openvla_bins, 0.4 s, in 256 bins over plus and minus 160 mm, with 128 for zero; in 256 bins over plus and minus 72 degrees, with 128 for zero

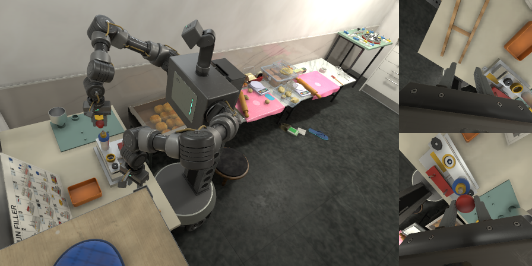R -468 -45 1143, -17 69 71, -96 4 -27, 37. L -271 220 1016, -17 69 71, -83 -48 27, 41. Base. Camera 1118, 17 -69 -71

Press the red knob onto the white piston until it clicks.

136 135 123 128 128 128 64 128 128 128 128 128 128 94 128 128 128
